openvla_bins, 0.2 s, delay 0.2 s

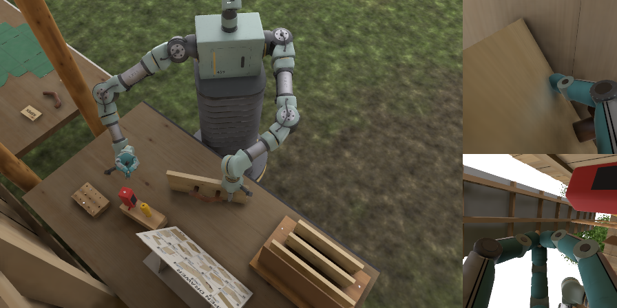R -405 68 1296, 35 30 -89, 77 45 45, 1, tips 0 -9 145, 7 4 146, -8 4 146. L 1 169 1442, -3 53 85, -19 83 -52, 11, tips 0 19 145, 4 -9 140, -5 -9 141. Base. Camera 2141, 2 -52 -86

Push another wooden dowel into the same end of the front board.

140 129 143 125 86 129 0 128 128 128 128 128 128 128 128 128 128 128 128 128 128 128 76 128 128 128 128 128 128 128 128 128 128 128 128
